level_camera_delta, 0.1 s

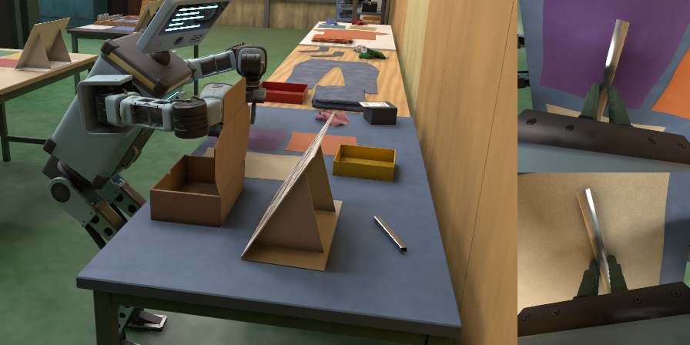R -90 644 1914, 0 100 0, -98 0 18, 16. L -16 579 2151, -1 100 0, 98 1 -18, 16. Base. Camera 662, 1 34 94, 100 -3 0

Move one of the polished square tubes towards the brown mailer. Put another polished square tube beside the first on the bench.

R500500500500500500510 L500500500500500500496
